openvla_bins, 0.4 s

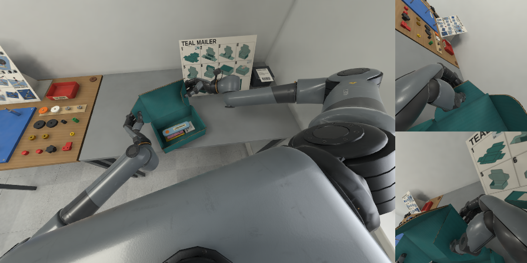R -62 -196 646, -88 46 10, -30 -70 64, 47, tips 16 15 124, 26 79 125, 6 79 125, -15 79 121. L -255 -80 583, 18 -88 44, 97 8 -24, 0, tips 18 -50 120, 25 -64 124, 6 -63 123, -14 -61 120. Base. Head -20 63. Camera 1458, 0 -45 -89

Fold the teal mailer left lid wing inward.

123 131 128 128 128 128 92 129 130 127 128 126 127 128 128 128 128 125 128 128 128 128 128 128 128 0 128 128 128 128 128 128 128 128 128 128 128 128 128 128 128 128 128
